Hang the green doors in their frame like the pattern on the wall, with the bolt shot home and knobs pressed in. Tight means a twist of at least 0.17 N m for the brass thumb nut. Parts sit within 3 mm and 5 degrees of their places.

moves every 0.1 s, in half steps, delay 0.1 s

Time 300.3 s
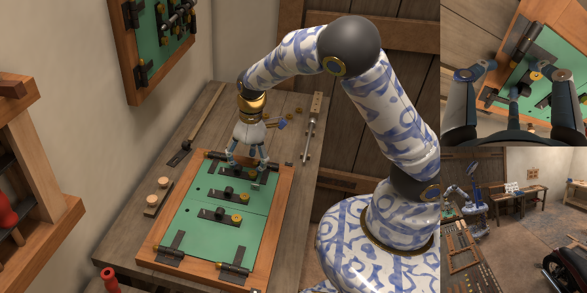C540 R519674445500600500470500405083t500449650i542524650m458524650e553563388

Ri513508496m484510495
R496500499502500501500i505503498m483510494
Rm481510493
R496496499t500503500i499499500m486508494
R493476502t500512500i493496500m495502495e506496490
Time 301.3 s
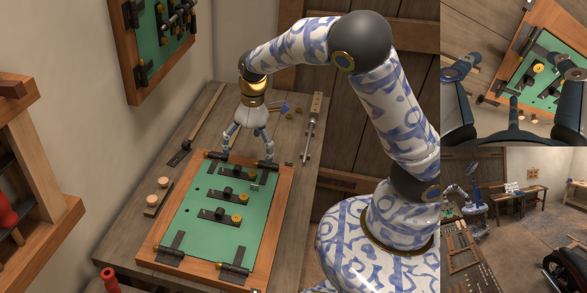C540 R522661453500600500464500407114t500435647i557533647m444532647e556561391

R527498603500522500500t500505500i490494500m510494500e466530558
R527500606500522500500t500506500i490494500m510494500e471534564
R529500604502522501500t500507500i490494500m510494500e475538568
R529500604502522501500t500508500i490494500m510494500e480540572
R526500605502522501500t500508500i490494500m510494500e487542576
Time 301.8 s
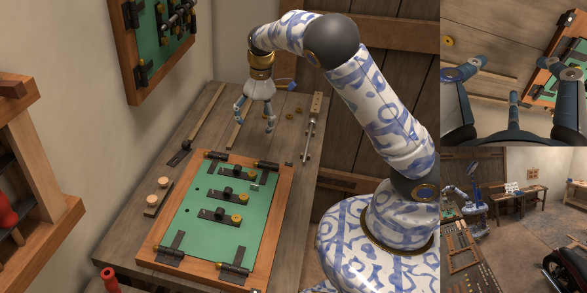C540 R529660478500600500447500415087t500443647i543525647m458524647e549569405

R527500606502522501500t500508500i490494500m511494500e494544580
R529500604502522501500t500509500i489494500m511494500e500548582
R527502603503520500500t500512500i489494500m511494500e506552585
R524524592503518500500t500512500i489494500m510495500e508556579
R520548578502516501500t500512500i495497500m505497500e508560570
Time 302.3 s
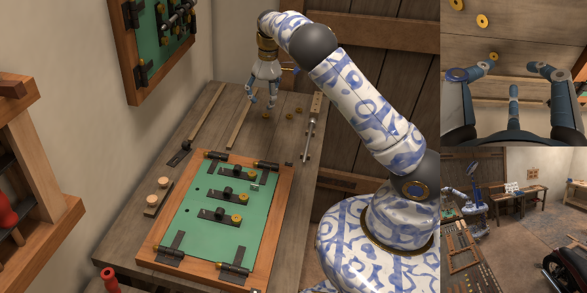C540 R537660508501600500430500428051t500460647i526515647m475515647e549585431

R514564551502512501500t500513500i496497500m503498500
R506568521t500505500i496498499m504498499
R500556503t500513495i481489491m518490491
R500538500t500504500i499500500m501500500
R500520500t500508498i493496497m507496497
